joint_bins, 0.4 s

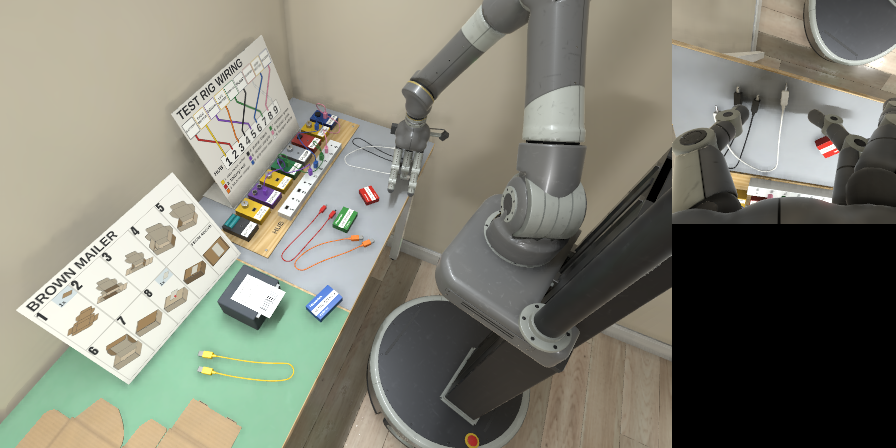R joints 53 40 27 119 -47 33 -122, 460 -225 865, 0 0 -100, -44 90 0, 81, tips 0 -60 176, 30 125 157, 0 44 178, -30 125 157. Torso joints 814. Base. Camera 64 595 1777, 37 -44 -82, -76 -65 0

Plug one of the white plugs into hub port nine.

128 128 128 128 128 128 128 80 128 138 128 128 128 128 128 116 128 128 128 128 128 128 128 128
